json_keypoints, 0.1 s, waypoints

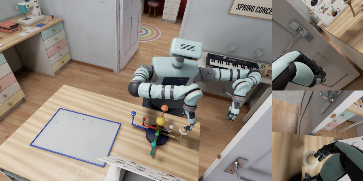R 531 -54 189, -39 -18 -90, 84 34 -43, 51, tips 13 7 105, 20 71 105, 5 72 105. L 469 256 132, 0 0 -100, -95 30 0, 0, tips 13 -35 104, 20 -42 105, 5 -41 105. Base. Camera 1056 -396 888, -74 10 -67, 7 100 7
{"right": {"points": [578.7, -32.6, 297.1, 501.6, -65.6, 204.2, 561.3, -41.6, 173.5], "thumb": [13.1, 7.4, 104.9], "index": [20.2, 71.1, 105.4], "middle": [5.3, 71.5, 105.3]}, "left": {"points": [469.5, 256.4, 251.8, 459.9, 259.0, 131.8, 479.0, 253.0, 131.8], "thumb": [12.7, -34.8, 104.5], "index": [19.6, -41.7, 105.2], "middle": [5.3, -41.0, 105.0]}, "base": [0.0, 0.0, 0.000]}

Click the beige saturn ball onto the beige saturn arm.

{"right": {"points": [514.1, -58.9, 334.3, 457.5, -82.6, 225.2, 521.6, -56.6, 209.4], "thumb": [13.2, 6.5, 104.9], "index": [20.7, 71.3, 105.4], "middle": [5.3, 71.8, 105.3]}, "left": {"points": [468.7, 256.7, 251.8, 459.4, 259.3, 131.8, 478.7, 253.2, 131.8], "thumb": [12.8, -38.1, 103.5], "index": [19.0, -39.7, 104.4], "middle": [5.1, -39.5, 104.2]}, "base": [0.0, 0.1, 0.000]}
